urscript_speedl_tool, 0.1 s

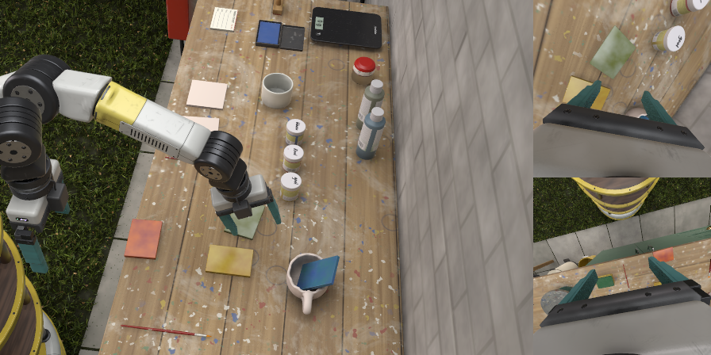R -301 916 584, 0 100 0, 10 0 100, 110. L 60 1130 775, 32 94 9, 94 -33 13, 88. Camera 1211, 6 78 62, 100 -7 0

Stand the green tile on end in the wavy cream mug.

speedl(in_tool([0.000, 0.000, 0.000, 0.00, 0.00, 0.00]), a=5) # right
rq_move(0) # right
speedl(in_tool([0.049, -0.050, 0.030, 0.29, 0.24, 0.60]), a=5) # left
rq_move(50) # left
